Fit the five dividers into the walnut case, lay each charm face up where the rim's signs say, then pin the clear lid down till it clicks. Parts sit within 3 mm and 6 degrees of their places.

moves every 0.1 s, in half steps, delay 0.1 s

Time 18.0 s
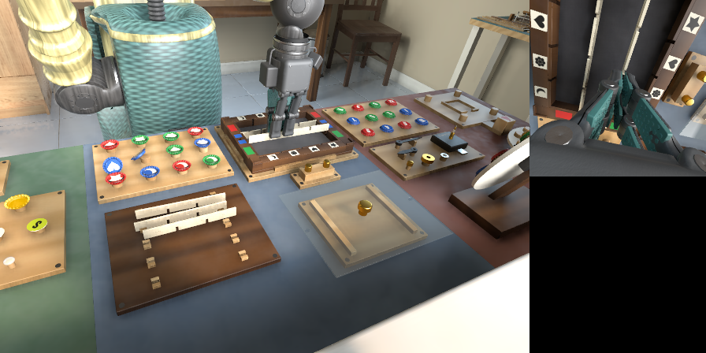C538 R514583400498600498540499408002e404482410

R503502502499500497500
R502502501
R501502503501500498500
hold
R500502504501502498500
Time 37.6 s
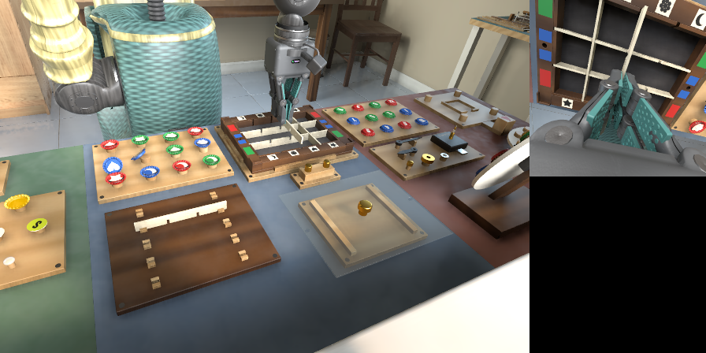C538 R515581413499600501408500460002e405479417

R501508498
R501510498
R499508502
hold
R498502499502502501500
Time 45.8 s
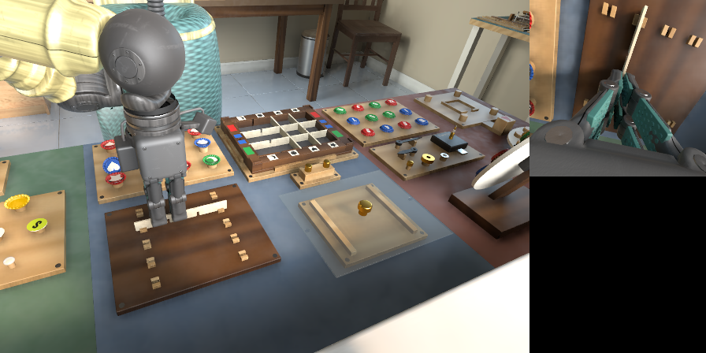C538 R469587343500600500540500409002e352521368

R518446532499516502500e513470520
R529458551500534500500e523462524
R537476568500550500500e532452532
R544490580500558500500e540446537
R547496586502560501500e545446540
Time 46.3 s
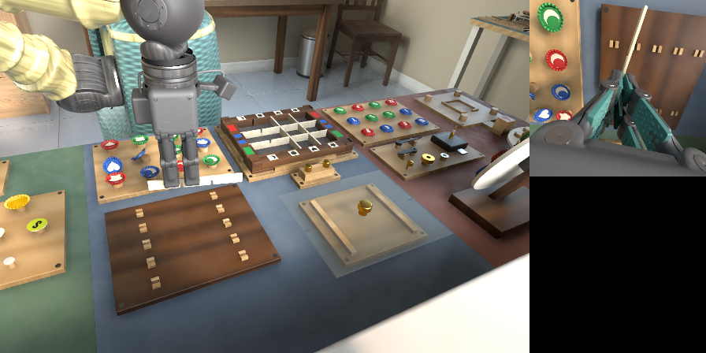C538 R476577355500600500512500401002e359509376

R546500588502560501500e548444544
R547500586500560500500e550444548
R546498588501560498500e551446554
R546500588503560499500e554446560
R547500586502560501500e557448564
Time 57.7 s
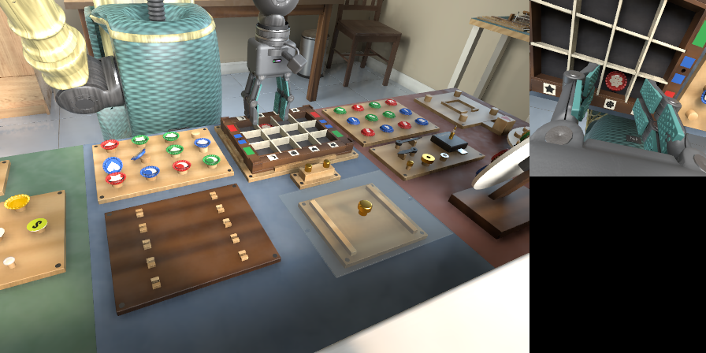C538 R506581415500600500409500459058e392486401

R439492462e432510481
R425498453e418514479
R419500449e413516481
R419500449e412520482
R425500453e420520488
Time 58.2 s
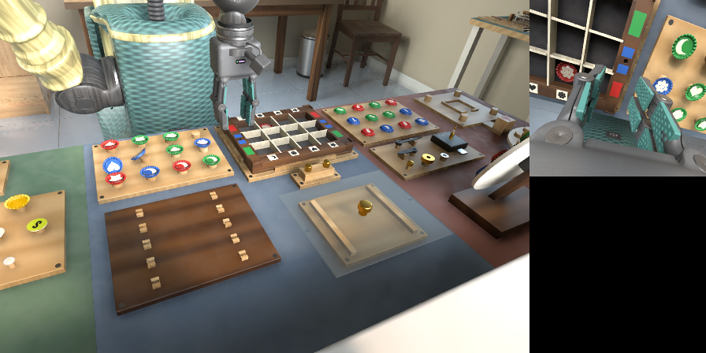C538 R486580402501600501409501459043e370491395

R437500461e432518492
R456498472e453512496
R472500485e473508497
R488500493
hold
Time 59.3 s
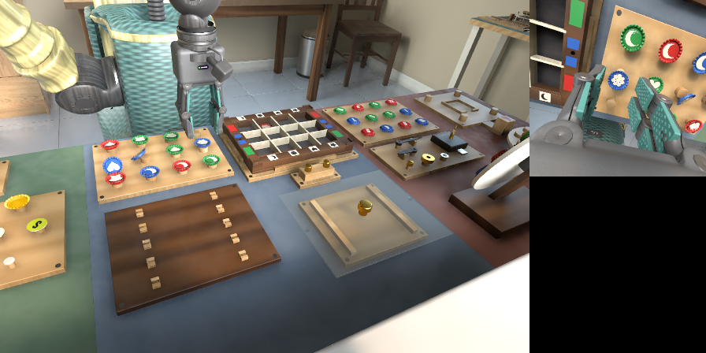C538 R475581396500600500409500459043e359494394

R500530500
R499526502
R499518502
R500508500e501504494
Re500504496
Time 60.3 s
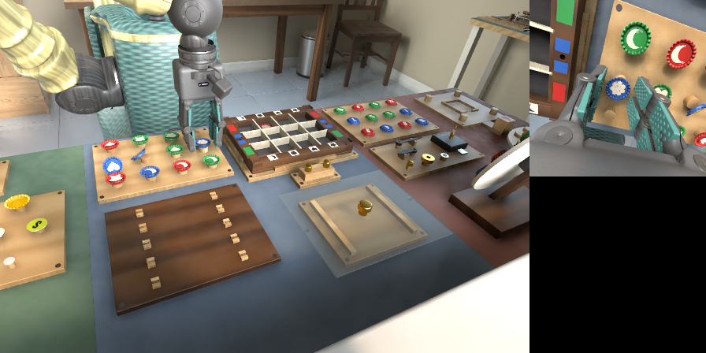C538 R475588395500600500409500459030e360495392

hold
hold
R503486499500500500494
R509470501
R530460509e525490506
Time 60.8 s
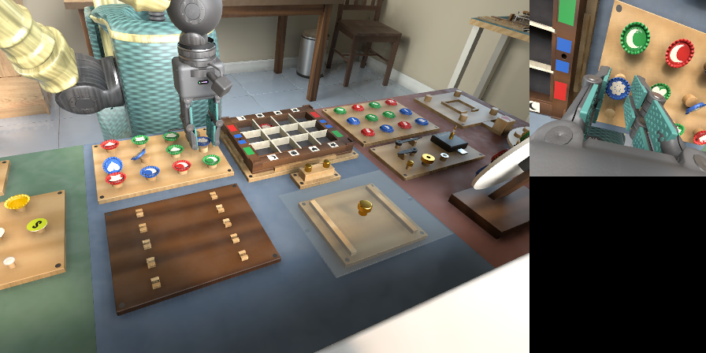C538 R476585396501600500409500459030e360494394

R554464515e551486506
R580480519501500503500e581482506
R597494526e601484504
R607502529e610486505
R605502528e605492507
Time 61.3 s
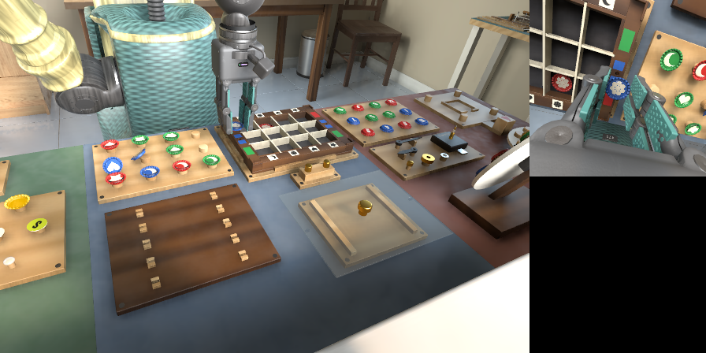C538 R497580401499600500409499459030e383490395

R587508524e586498507
R565518517e566502504
R539524510e540504499
R516524505e519504496
R502516501
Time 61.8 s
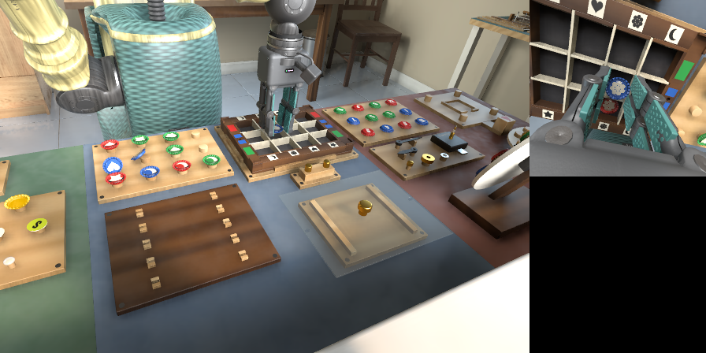C538 R512584405499600500409499460030e399490396

hold
hold
hold
R500500500500500500528
hold
hold
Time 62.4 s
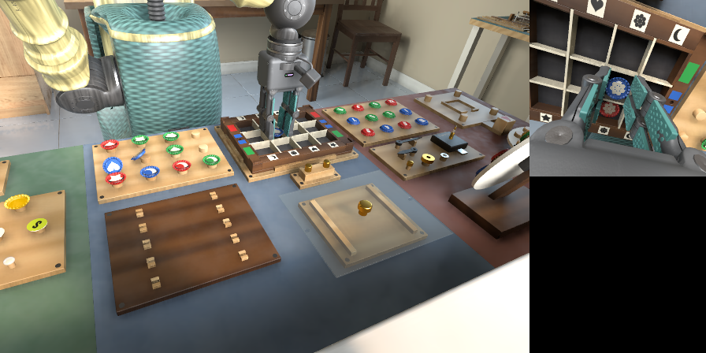C538 R512585405500600500409499460046e399490396

hold
hold
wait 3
R498486499
R493474493
R478474482
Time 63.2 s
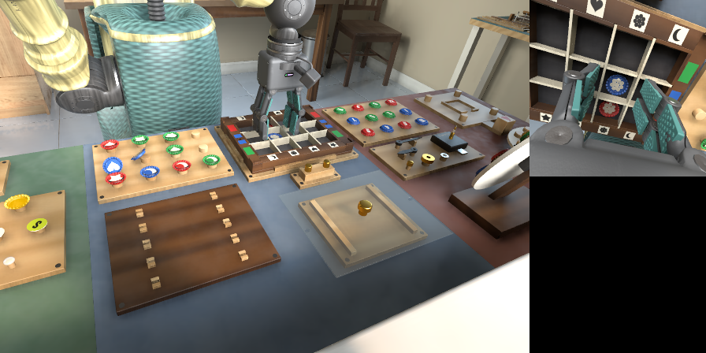C538 R512583405499600500409499459058e397490396

R461484468500500500485e453506489
R442492454e435512480
R429496444e422514477
R422498439e417516478
R422500439500500500500e417518481
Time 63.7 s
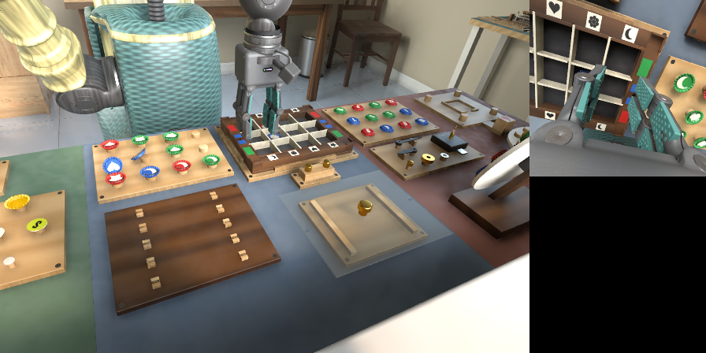C538 R498580394500600500409500459043e379493391

R431500445e427518485
R441500451e439516488
R459502467e459512493
R473500479
hold
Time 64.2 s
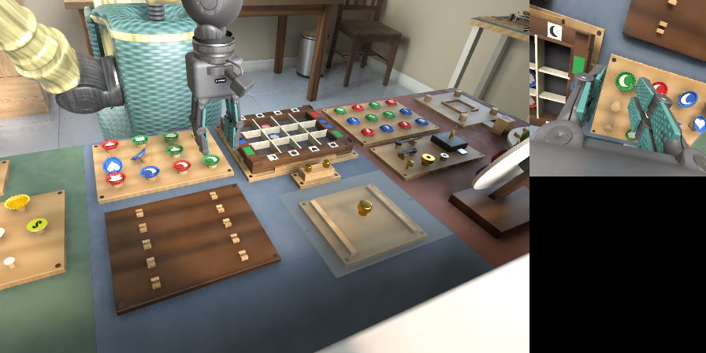C538 R482580381501600500409501459043e365497388

R497498498
hold
hold
R502510501
R502520501
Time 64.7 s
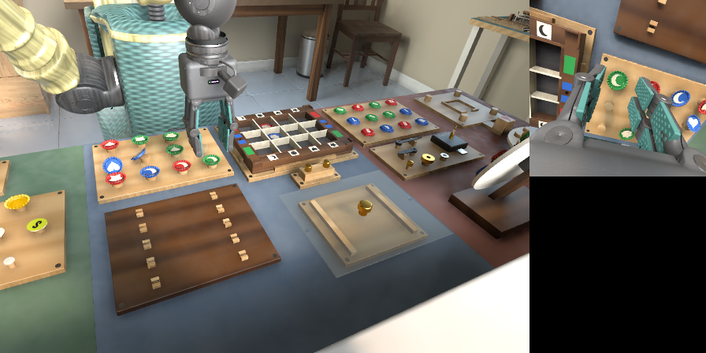C538 R481581381500600500409500459043e365497388

R499528502
R497530501
R500524500
R500516500e503506492
R499508502e500506493
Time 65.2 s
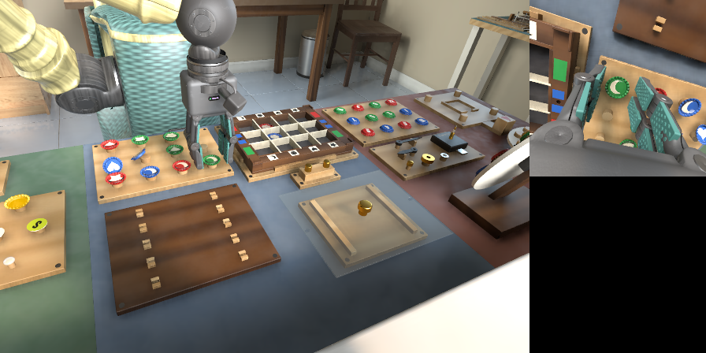C538 R481587381500600500409500459043e366498387

hold
R502500501
R502498501500500500483
hold
R500500500
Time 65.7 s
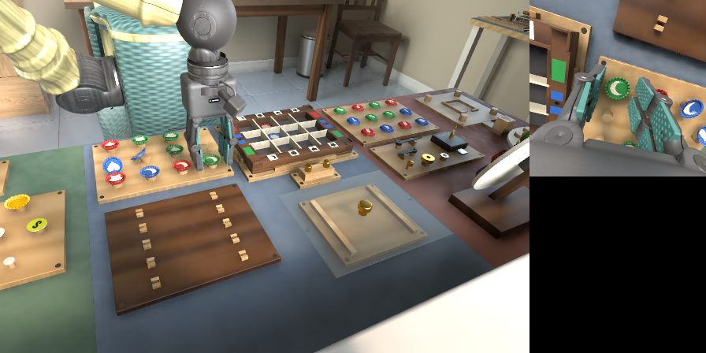C538 R481588381500600500409500459030e366498387

hold
hold
R500500500500500500494
hold
hold
R503484502
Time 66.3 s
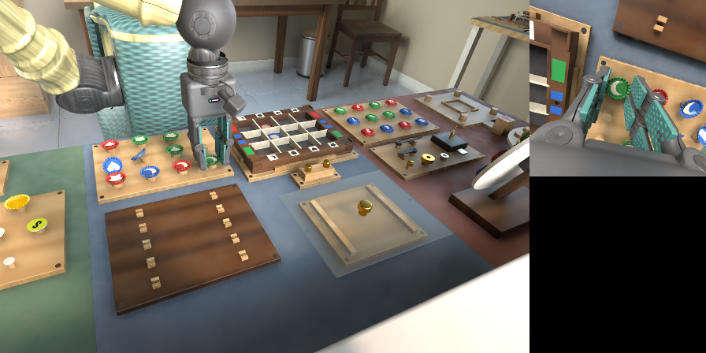C538 R481588381500600500409500459030e366498387

R510468504
R529462511
R552466519e547486508
R578480530e577486506
R592494534e593488506
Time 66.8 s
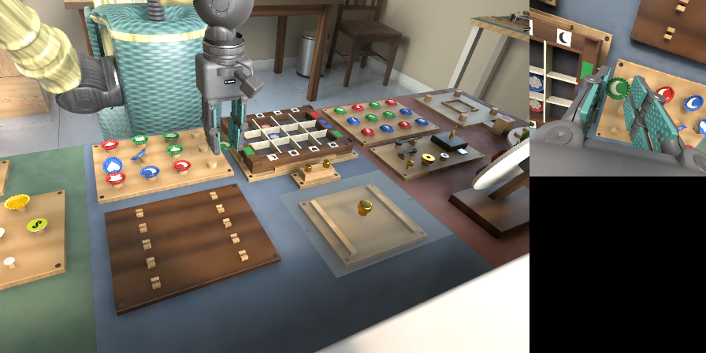C538 R492580385500600500409500459030e375494389

R586508533e587492505
R565516524e567498502
R536524513e540502499
R516526505e519506496
R503516502e506504494
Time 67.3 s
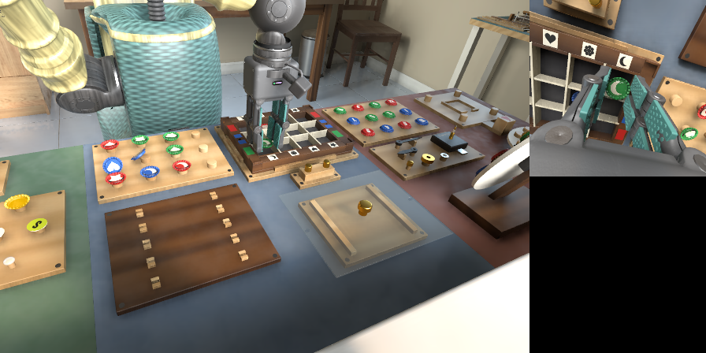C538 R506584390500600500409500459030e391494390

R500506500
hold
hold
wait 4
R500500500500500500520
hold
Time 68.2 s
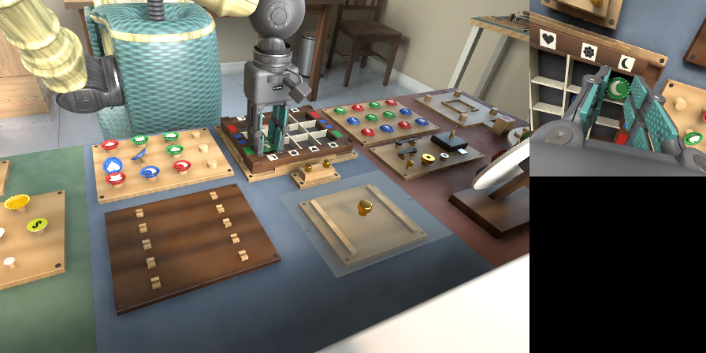C538 R507585390500600500409500459030e391494389

hold
hold
hold
hold
R497486501
R492476502
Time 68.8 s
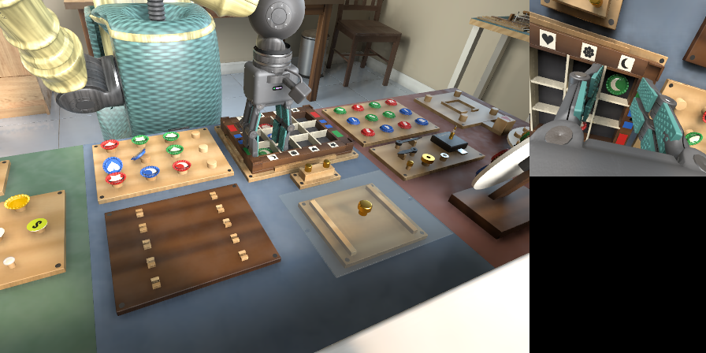C538 R506584390500600500409500459050e391494390

R474474507
R453482511500500500493e452494508
R429488515e429496507
R414496517e415500508
R407498520e410502512
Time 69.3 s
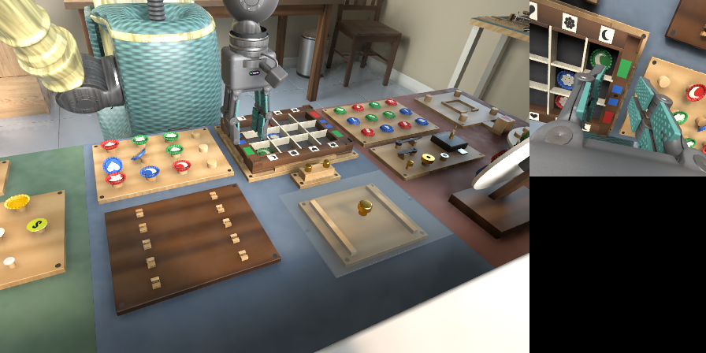C538 R492580393501600500409500459043e375492392

R405500520e407506513
R405500520e406508514
R406500519e406514514
R416498518e415516515
R428498516e425528500
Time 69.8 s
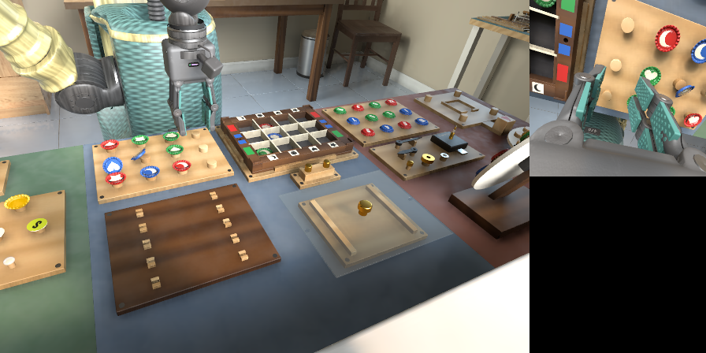C538 R467580398501600500409501459043e350495396

R449500513e447534483
R468502506e468528480
R487500501e489514488
hold
hold
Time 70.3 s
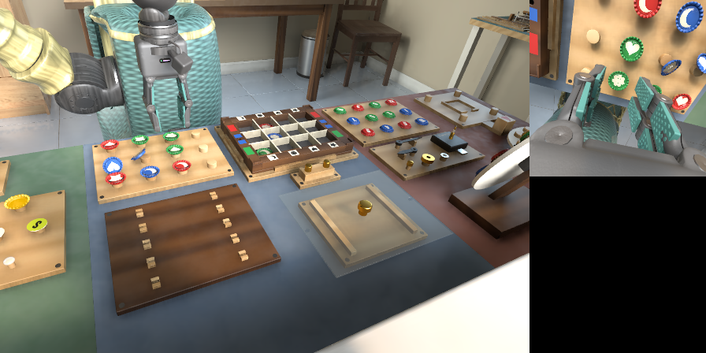C538 R459580400500600500409500459043e341501393

hold
R499508502
R499518502
R500528500
R500530500
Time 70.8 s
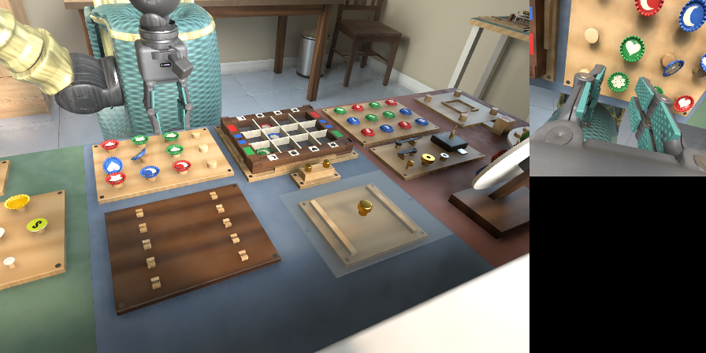C538 R459584400500600500409500459043e342501392

R499526502
R499518502e503506492
R500508500
hold
hold
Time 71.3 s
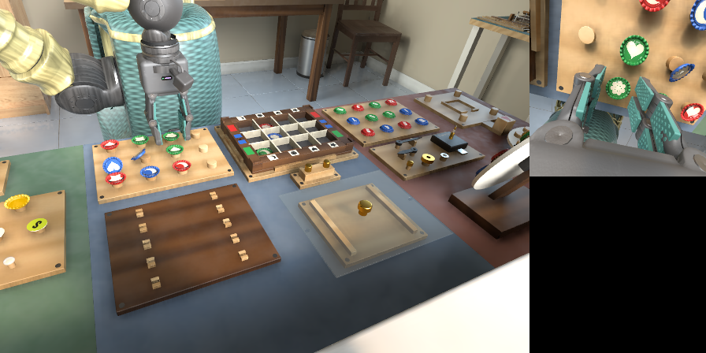C538 R459588400500600500409500459043e342502391

R500500500500500500483
hold
hold
hold
hold
R500500500500500500494
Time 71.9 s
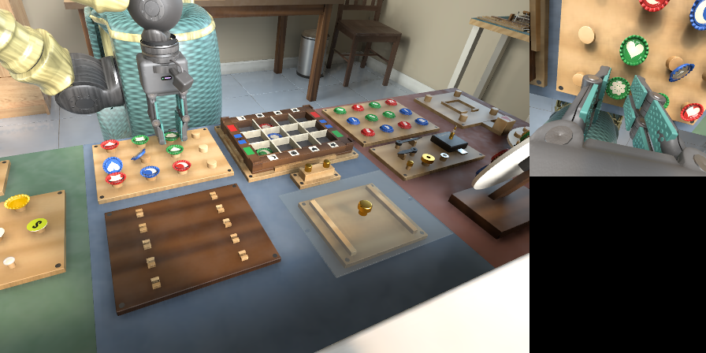C538 R459588400500600500409500459030e342502391

hold
hold
R503484499
R507470500
R526462500
R550466496e548482499
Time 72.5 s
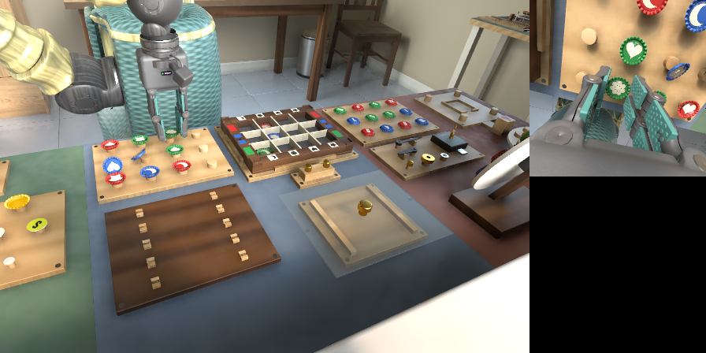C538 R460584400500600500409500459030e344500392

R577478494e577478490
R595492491e598478486
R605500491e606482489
R607502492e608488490
R605500490e605492490
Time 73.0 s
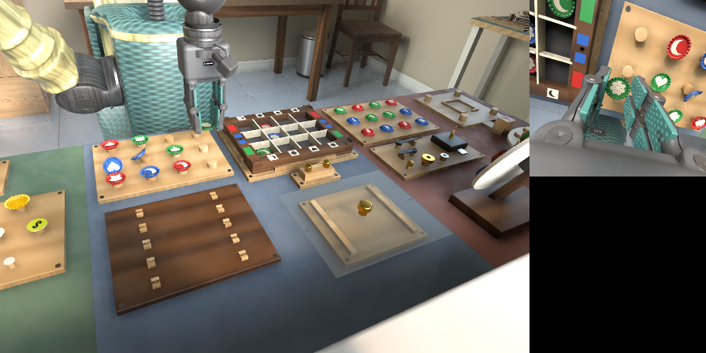C538 R483580398499600500409499459030e369495390

R605500490e604496492
R605500490e602500496
R600502492e596504497
R584510494e582508497
R563518494e561510496
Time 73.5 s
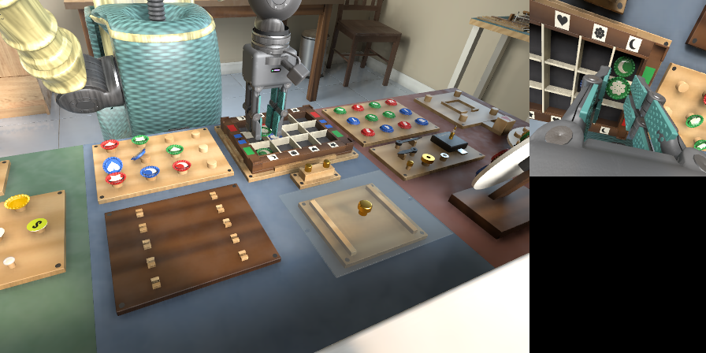C538 R510580396499600500409499459030e396495388

R535524496e536510495
R513524499
hold
R500504500
hold
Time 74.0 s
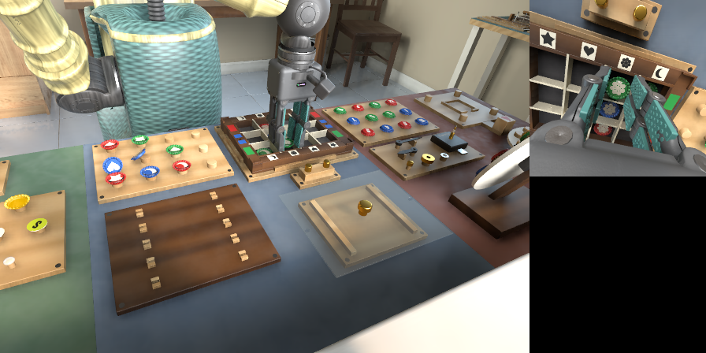C538 R517585395500600500409500459030e401497387

hold
R500498500500500500528
hold
hold
hold
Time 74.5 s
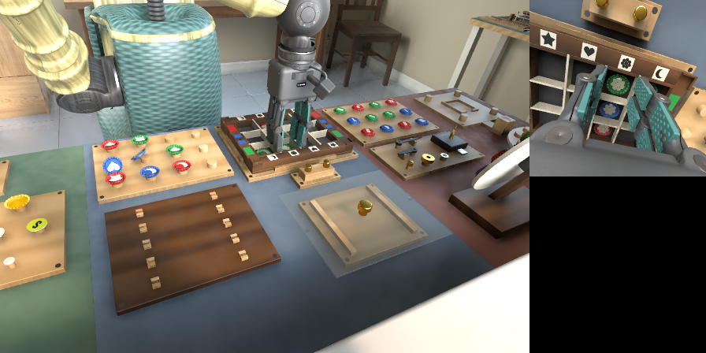C538 R517585395500600500409500459058e401497387

hold
hold
R496488500
R489474498
R467474496
R445484494500500500485e443496497
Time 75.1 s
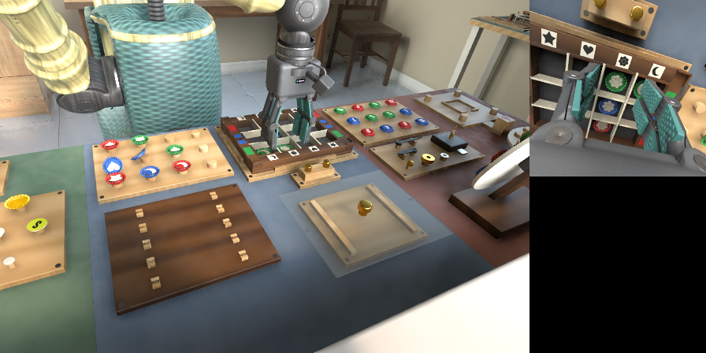C538 R515581395500600500409500459058e397495388

R419494489e420502492
R403498489e403504493
R394498488e396506496
R395498486e397508499
R397500487e396514503
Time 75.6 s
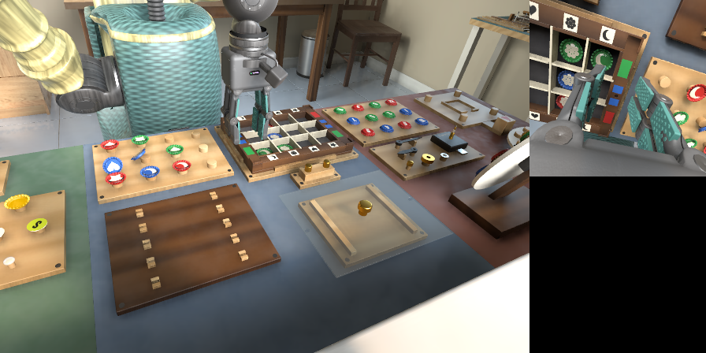C538 R491580392501600500409501459043e371497387

R396500489e395518505
R403500489e404522506
R416498490e416522506
R440500493
R465498495
